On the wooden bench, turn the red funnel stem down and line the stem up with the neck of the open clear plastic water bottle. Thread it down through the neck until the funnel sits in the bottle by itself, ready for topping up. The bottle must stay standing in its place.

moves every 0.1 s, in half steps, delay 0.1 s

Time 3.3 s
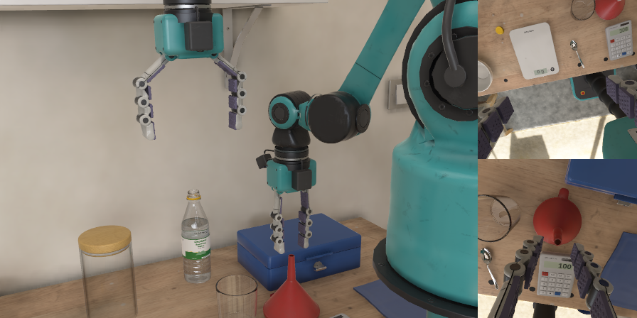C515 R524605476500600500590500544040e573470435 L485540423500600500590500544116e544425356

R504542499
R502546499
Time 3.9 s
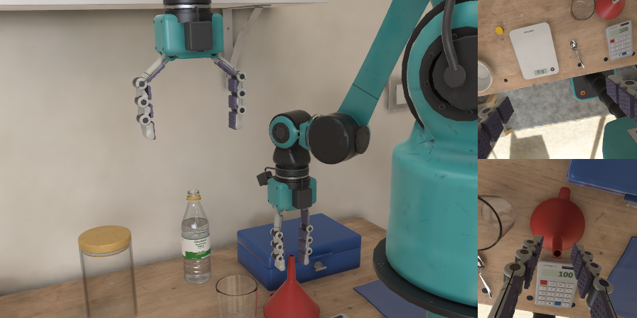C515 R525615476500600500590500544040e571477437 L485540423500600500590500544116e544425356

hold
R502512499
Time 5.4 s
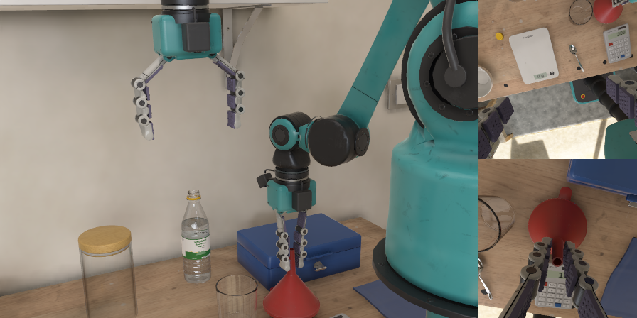C515 R524614476500600499590500544016e571478437 L484540424501600505591498541116e544425355

R525364508492500523500 L479500537536522497500
R532360510487500530500 L480498541538522496492
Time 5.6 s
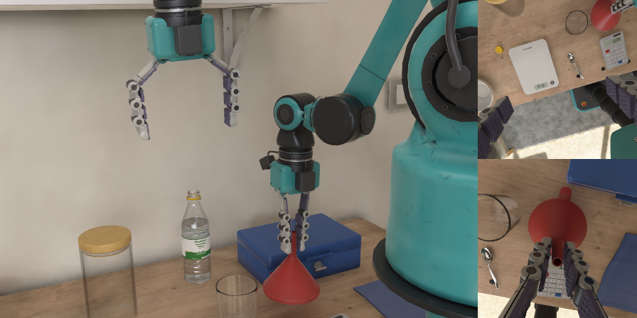C515 R525604477496600498590504544016e574470436 L482540427502599513593493535116e543425355

R536358511486500535500 L482498542541524497500
R537358513486500539500 L484498540541524497483
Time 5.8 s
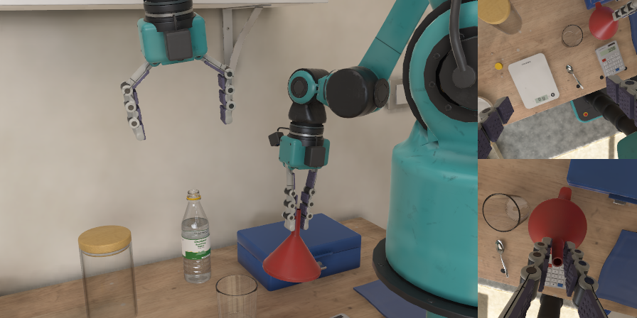C515 R528592478488599495589513544016e581461434 L481540431505597523595488528116e542425356

R535356514485500543500 L486500539541524497500
R533358516483500546500 L486498539541524497492
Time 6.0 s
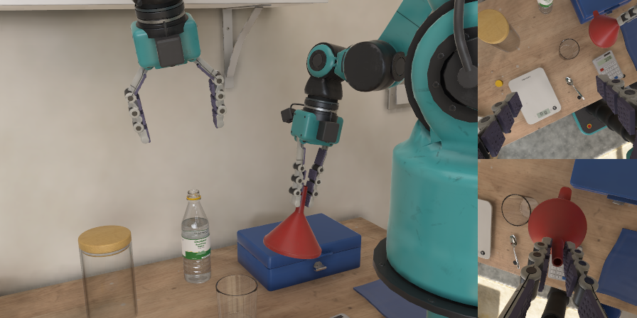C515 R531581479478597491587524543016e589453433 L479540434508594534597485520099e541426356

R524364519482500548500 L487498539541524497500
R511374520480500549500 L489498536541524497492
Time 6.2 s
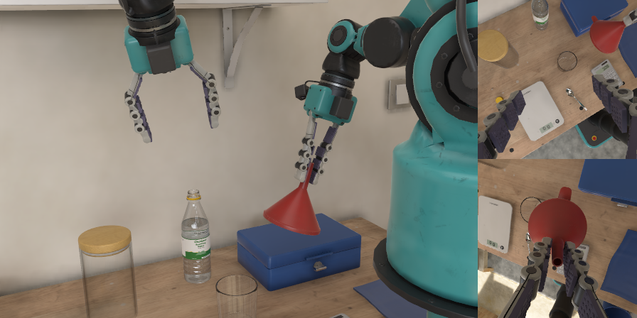C515 R533569480466593486583536542016e597446430 L478540437511589543598482512090e538426357

R497386519480500549500 L493500535540524496500
R485398521480500551500 L495500535540524496492
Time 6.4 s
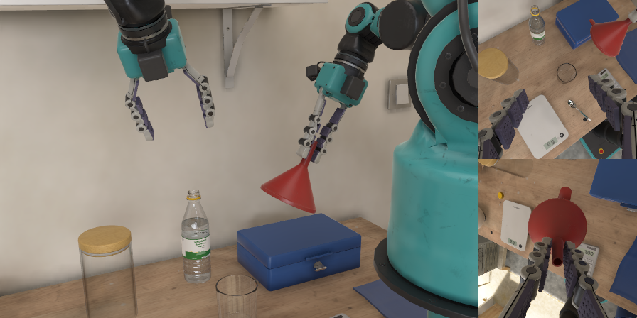C515 R534559481454587481578549539016e603442429 L477539440515584552598480503082e535427359

R473412522480500551500 L495500535540524496500
R465426524480500551500 L497500534540524496492
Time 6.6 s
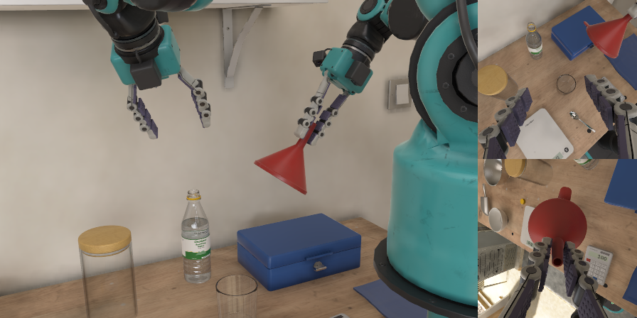C515 R532551483443579477571561536016e607440428 L477539443520578560598479494074e531428361

R457438524480500551500 L499500533540524496500
R452450523478500551500 L502500532540524496492
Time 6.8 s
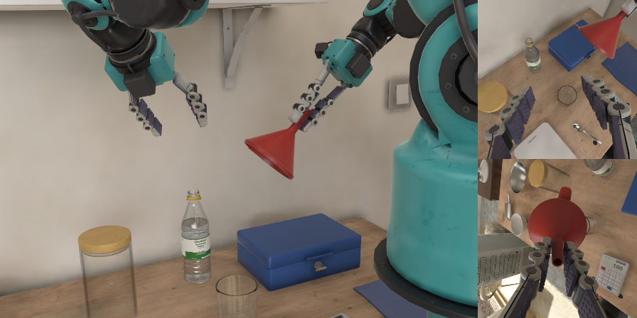C515 R529545485434570473562572533016e609441430 L476539446525570567597479485066e526430363

R445462521478500551500 L504500530540524496500
R444474521480500551500 L506500530540524496491
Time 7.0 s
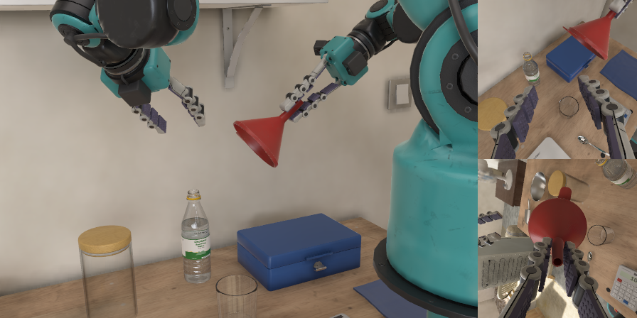C515 R525541487425558469551581528016e609443433 L476539449531562572595480477058e520433365

R443484517480500551500 L508502529540524496500
R443494517480500549500 L510502528540524496492
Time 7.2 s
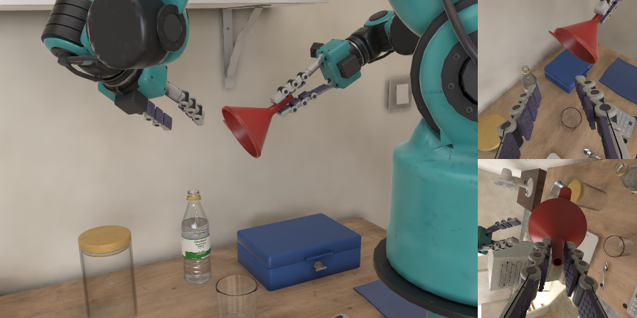C515 R520539488418546466540589524016e607447438 L477539452536554576593482468048e515436368

R446504514480500549500 L512502528540524496500
R449514511480500549500 L513502527540524496500
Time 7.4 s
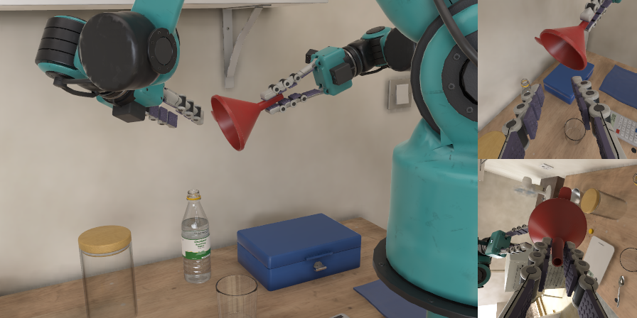C515 R515539490412532464527594519016e605452443 L477539454542545579591485461040e510439370

R457522509480500549500 L515502525538524496500
R464528505481500546500 L516502523536522497500
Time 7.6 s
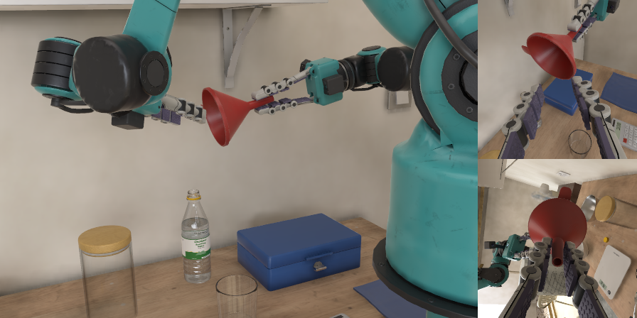C515 R511540491409518463514598513016e602460448 L478539456548535581588489453040e504444373

R474530503484500541500 L515502519532520498500
R484528500486500535500 L514502515528516497500
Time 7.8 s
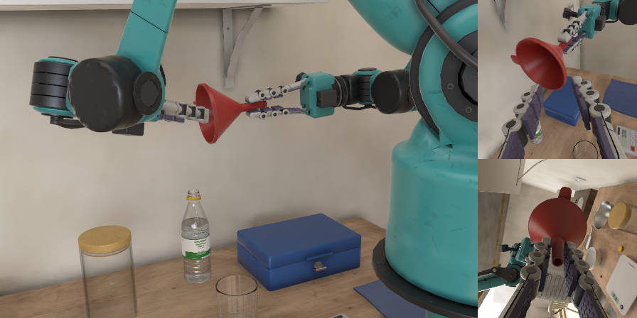C515 R508542492408505462502600508016e599468453 L479540459553527581585493447040e500448376

R492524500489500528500 L513502511520514499500
R498518499491500521500 L510502508516510498500
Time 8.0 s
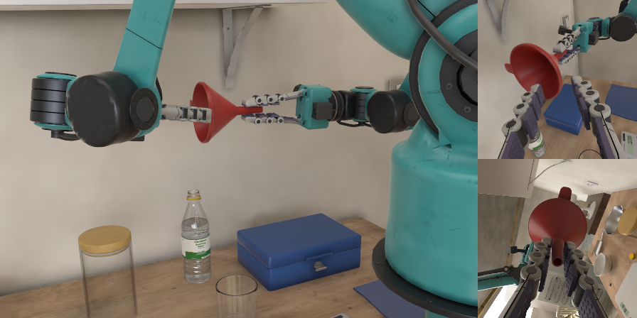C515 R506544492408494462492600504016e596476456 L480540460557520580582496443040e497452378

R499512498
hold
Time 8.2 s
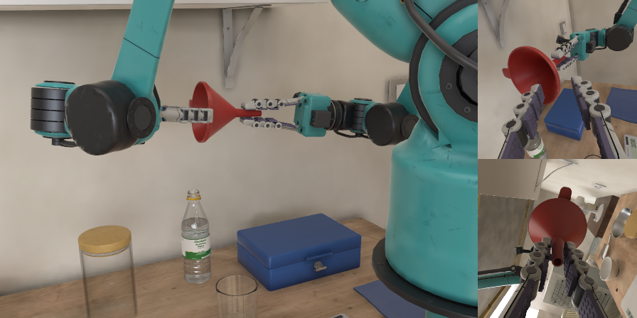C515 R506546492408488462487599502016e595481458 L481540461559517579580499440040e495455379

hold
hold
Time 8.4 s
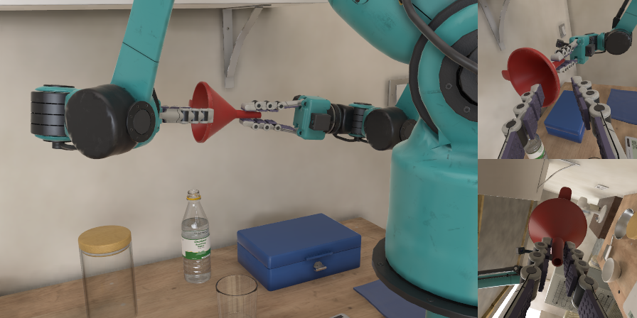C515 R506546492408487462485599501016e594483459 L481540461559516579580499440040e494456380

hold
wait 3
L506500498
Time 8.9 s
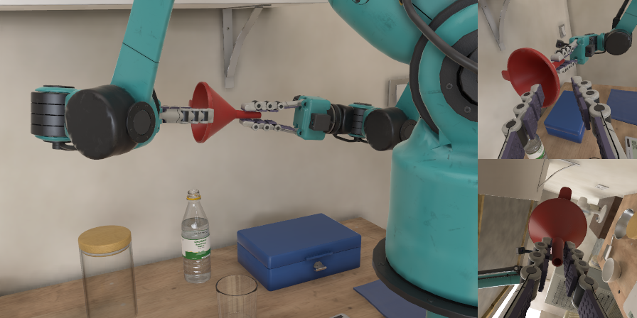C515 R506546492408487462485599501016e594483459 L481540461559516579580499440040e494456380

hold
hold
hold
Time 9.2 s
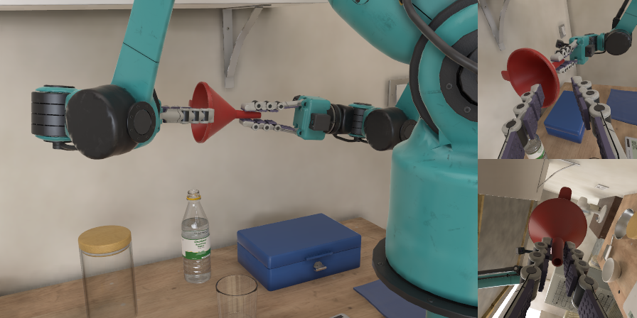C515 R506546492408487462485599501016e594483459 L481540461559516579580499440040e494456380

hold
L512504513
L524508529501502502493
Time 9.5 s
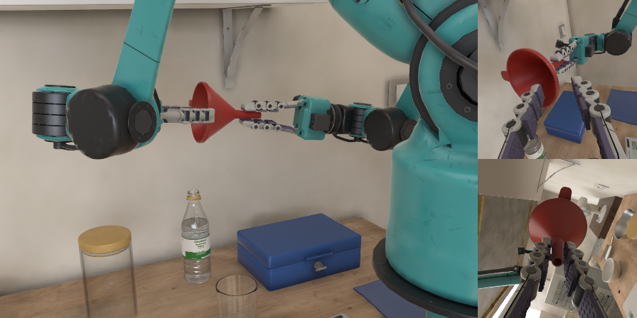C515 R506546492408487462485599501016e594483459 L481540461559516579580499440040e494456380

L534510543
L539510546500502500486
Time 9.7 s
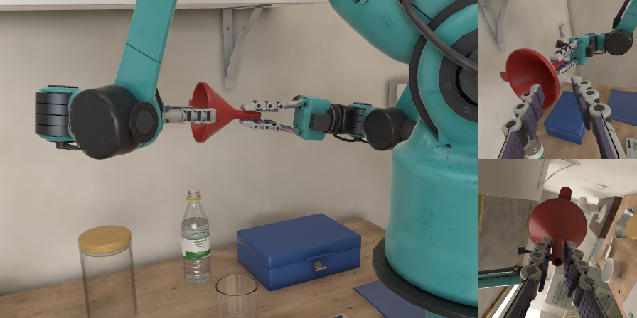C515 R506546492408487462485599501016e594483459 L482540462560516579580499440040e495456381

L534510541500500500500
L529508532
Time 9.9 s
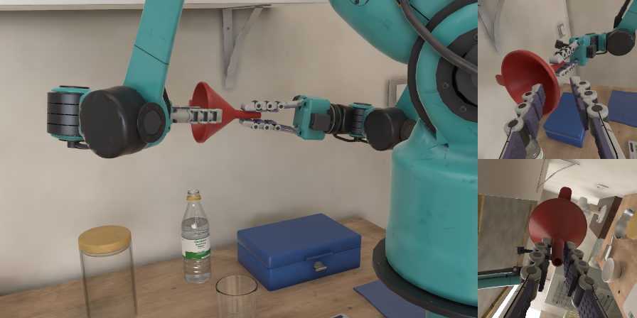C515 R506546492408487462485599501016e594483459 L485541466560516578579499439029e496457384

R503500497
L511502510
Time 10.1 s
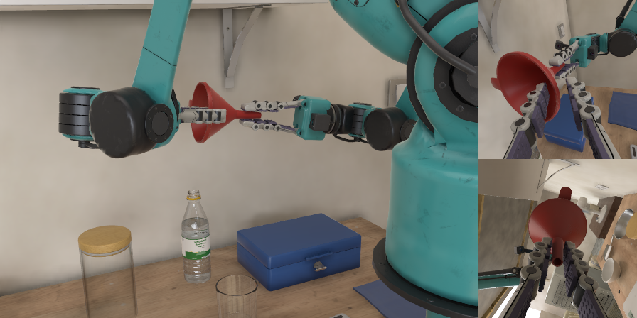C515 R506546492408487462485599501016e594483459 L488542470560516578579499439026e497457386

hold
L504500499500500500474
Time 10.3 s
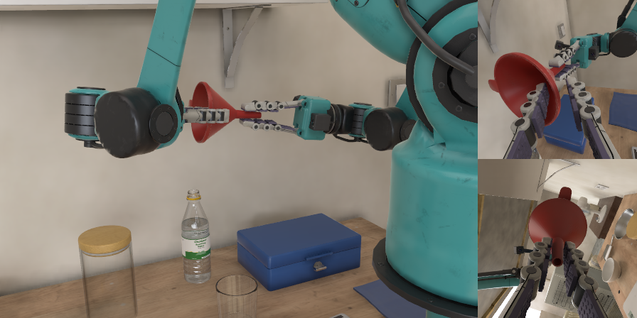C515 R506546492408487462485599501016e594483459 L488542471560516578579499439026e497457386

hold
hold
